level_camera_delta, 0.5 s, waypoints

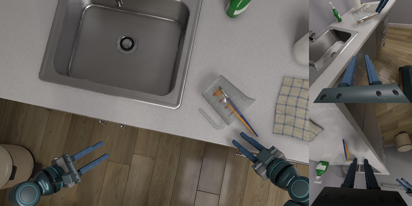R 243 1042 42, -48 68 55, -73 4 -68, 21. L -157 1017 10, 68 57 45, 43 18 -89, 26. Camera 1869, -1 99 14, 100 1 0

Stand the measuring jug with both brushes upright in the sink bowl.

R434503538500499497500 L500500500500500500500
